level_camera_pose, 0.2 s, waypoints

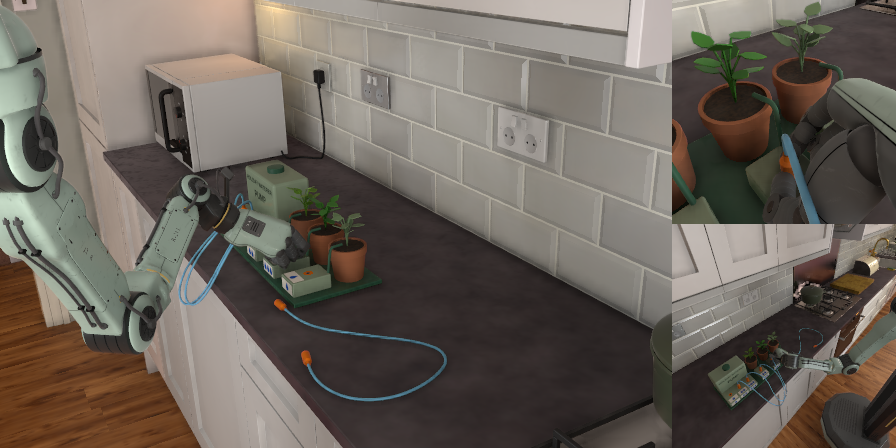R -136 670 1467, 29 80 52, 87 0 -48, 0, tips 23 42 127, 25 69 131, 8 54 76, -14 51 68. Base. Camera 711, -2 38 92, 100 6 0
R466668617529580552587500452000t500500500i500500500m500500500r500500500 B500500500

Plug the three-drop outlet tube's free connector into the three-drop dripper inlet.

R465669616529581552587500452000t502518490i504479487m500499501r500501499
